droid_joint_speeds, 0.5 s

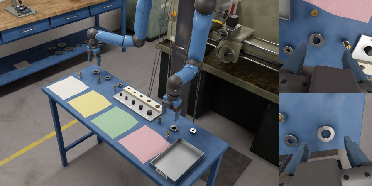R joints 48 -1 107 1 -105 -47, 347 -472 99, 0 0 -100, 0 -100 0, 80. L joints 12 0 108 1 -106 -12, 456 287 109, 1 -1 -100, 0 -100 1, 80. Torso joints 816. Base. Camera 1488 921 1141, -62 -52 -59, -66 75 3

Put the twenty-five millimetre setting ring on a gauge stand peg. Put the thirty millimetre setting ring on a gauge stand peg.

[0.00, 0.00, 0.00, 0.00, 0.00, 0.00, 0.15, 0.13, -0.02, -0.03, 0.00, 0.05, -0.13, 0.15, 0.000, 0.000, 0.000, 0.000]
